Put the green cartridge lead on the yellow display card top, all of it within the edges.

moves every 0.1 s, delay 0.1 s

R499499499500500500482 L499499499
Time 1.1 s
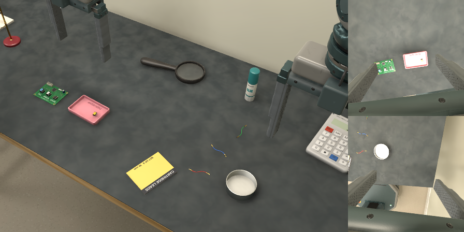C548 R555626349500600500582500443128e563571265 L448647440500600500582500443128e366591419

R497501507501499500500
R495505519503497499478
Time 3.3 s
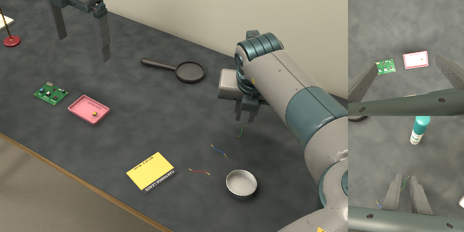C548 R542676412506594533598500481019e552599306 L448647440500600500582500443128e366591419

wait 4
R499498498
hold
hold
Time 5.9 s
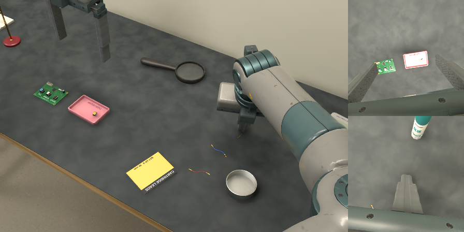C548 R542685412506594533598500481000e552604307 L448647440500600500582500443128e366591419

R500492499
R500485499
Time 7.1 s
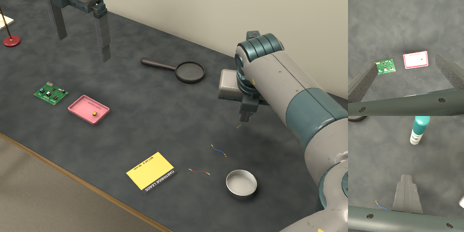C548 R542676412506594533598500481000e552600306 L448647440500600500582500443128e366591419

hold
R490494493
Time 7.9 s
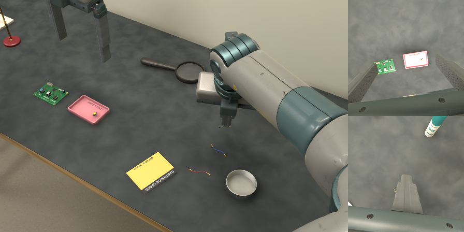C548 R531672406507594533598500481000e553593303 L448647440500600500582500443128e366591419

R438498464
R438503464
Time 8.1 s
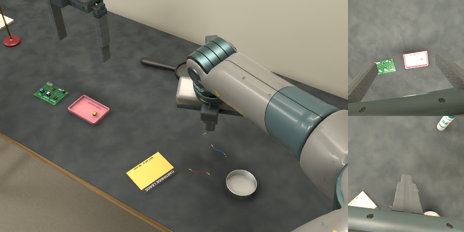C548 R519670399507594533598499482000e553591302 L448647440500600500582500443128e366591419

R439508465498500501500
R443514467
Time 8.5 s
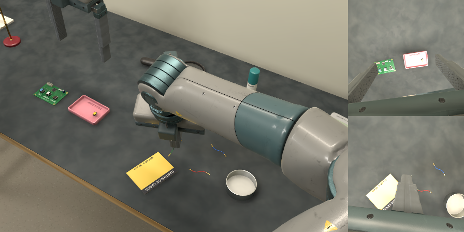C548 R499672388506595532598500482000e551590305 L448647440500600500582500443128e366591419

R475525484e492512513
R486522491e495512509
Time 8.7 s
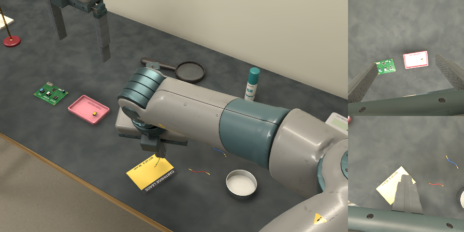C548 R492676384506595531598500483000e550591308 L448647440500600500582500443128e366591419

R493519495
R498513498
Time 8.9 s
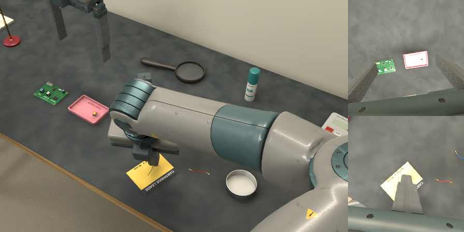C548 R489680382505595530598500483000e549593309 L448647440500600500582500443128e366591419

R500509498
R500504499
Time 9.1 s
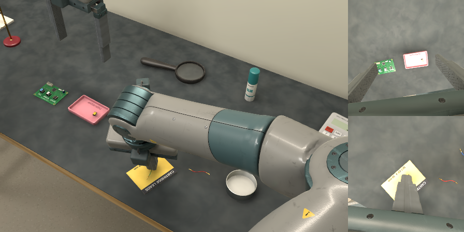C548 R489682382505595530599500483000e549594310 L448647440500600500582500443128e366591419

hold
R500500499
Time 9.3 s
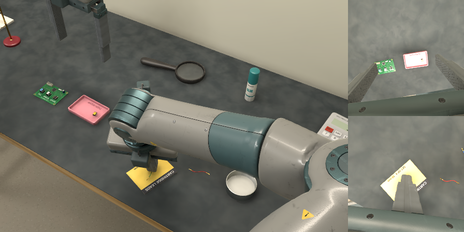C548 R489683382505595530599500483000e549595310 L448647440500600500582500443128e366591419

hold
hold
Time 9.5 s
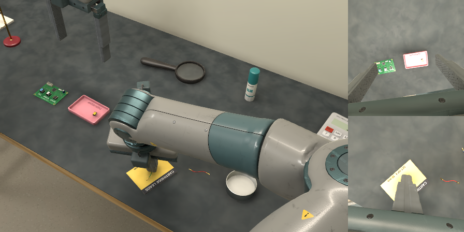C548 R489684382505595530599500483000e549595310 L448647440500600500582500443128e366591419

hold
hold
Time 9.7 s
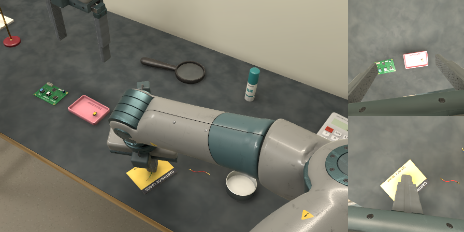C548 R489684382505595530599500483000e549595310 L448647440500600500582500443128e366591419

hold
R500499499500500500518
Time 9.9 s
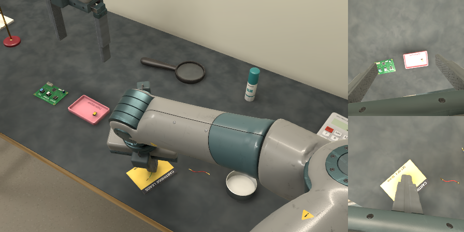C548 R489684382505595530599500483000e549595310 L448647440500600500582500443128e366591419

hold
hold
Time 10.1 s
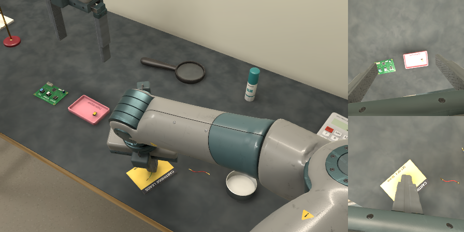C548 R489684382505595530599500483000e549595310 L448647440500600500582500443128e366591419

hold
R500495499
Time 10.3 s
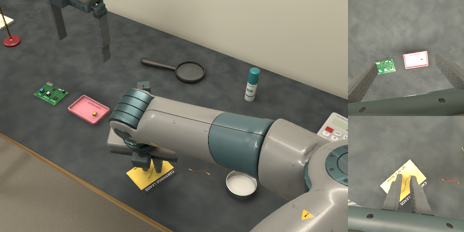C548 R489684382505595530599500483018e549595310 L448647440500600500582500443128e366591419

R500489499
R499477496500500500517
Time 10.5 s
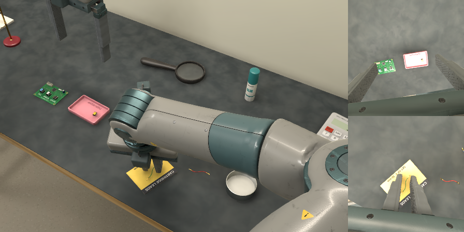C548 R489684382505595530599500483018e549595310 L448647440500600500582500443128e366591419

R499463492
R498451486500500500540
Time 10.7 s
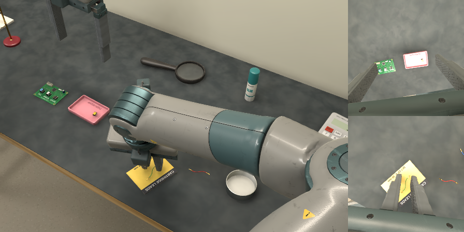C548 R489681382505595530599500483035e549594310 L448647440500600500582500443128e366591419

R496445480500500500540
R496449478500500500540
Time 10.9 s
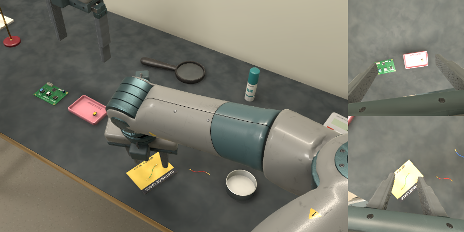C548 R489676381505595530599500483049e549589308 L448647440500600500582500443128e366591419

R496459479500500500540
R497473484500500500524
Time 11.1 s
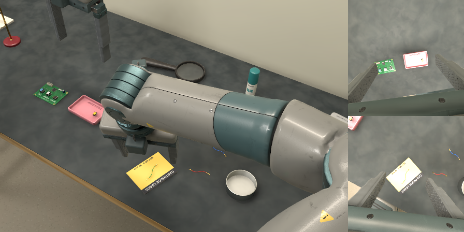C548 R488665377505595531599500483104e550584305 L448647440500600500582500443128e366591419

hold
R499494495
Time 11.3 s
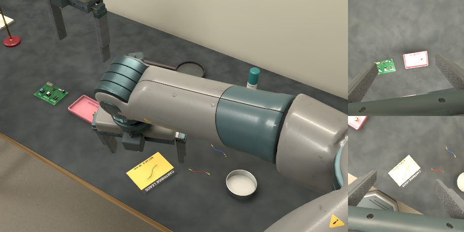C548 R488660374505595531599500483128e550580303 L448647440500600500582500443128e366591419

hold
hold
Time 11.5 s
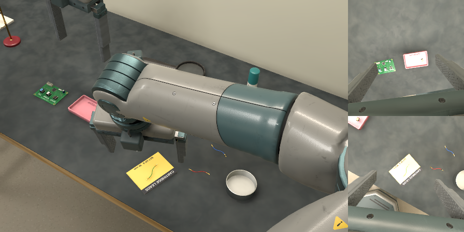C548 R487659373505595531599500483128e551580302 L448647440500600500582500443128e366591419

hold
hold
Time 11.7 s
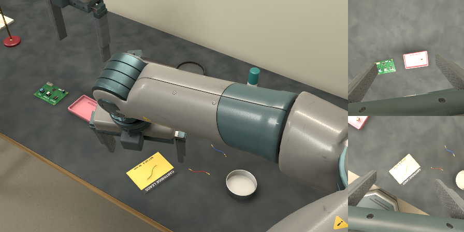C548 R487659373505595530599500483128e551579302 L448647440500600500582500443128e366591419

hold
hold
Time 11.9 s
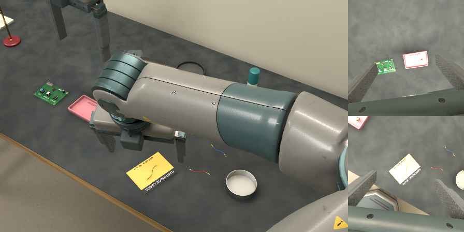C548 R487659373505595530599500483128e550579302 L448647440500600500582500443128e366591419

hold
hold
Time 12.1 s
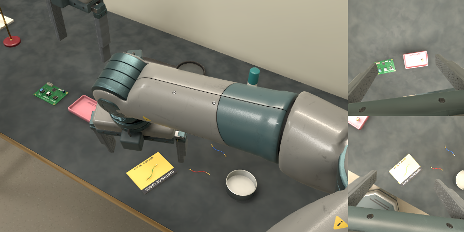C548 R487659373505595530599500483128e550579302 L448647440500600500582500443128e366591419

hold
hold
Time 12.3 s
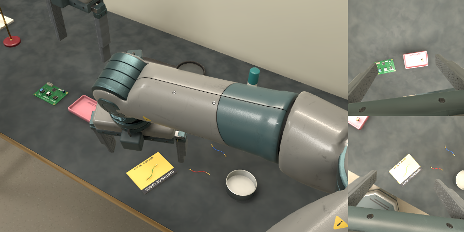C548 R487659373505595530599500483128e550579302 L448647440500600500582500443128e366591419

hold
hold
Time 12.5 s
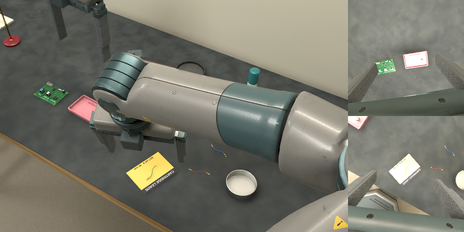C548 R487659373505595530599500483128e550579302 L448647440500600500582500443128e366591419

hold
hold
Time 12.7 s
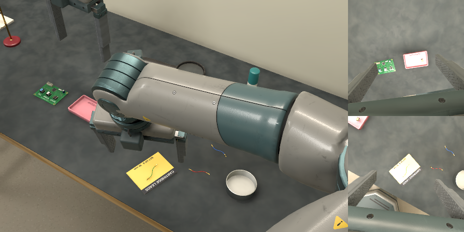C548 R487659373505595530599500483128e550579302 L448647440500600500582500443128e366591419

hold
hold
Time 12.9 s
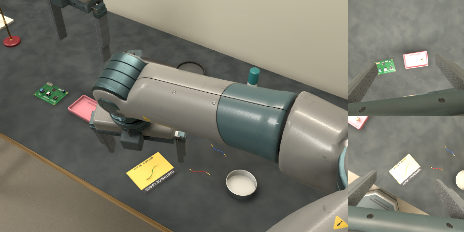C548 R487659373505595530599500483128e550579302 L448647440500600500582500443128e366591419

hold
hold
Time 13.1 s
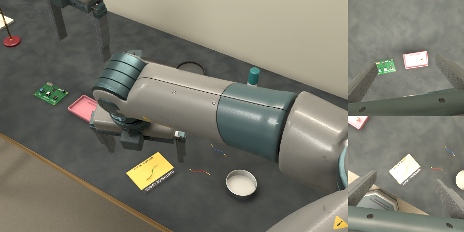C548 R487659373505595530599500483128e550579302 L448647440500600500582500443128e366591419

hold
hold
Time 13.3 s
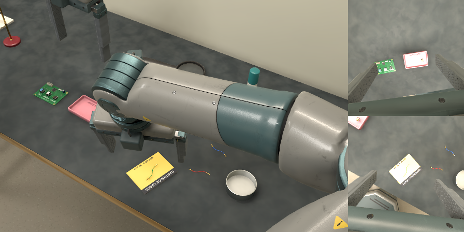C548 R487659373505595530599500483128e550579302 L448647440500600500582500443128e366591419

done
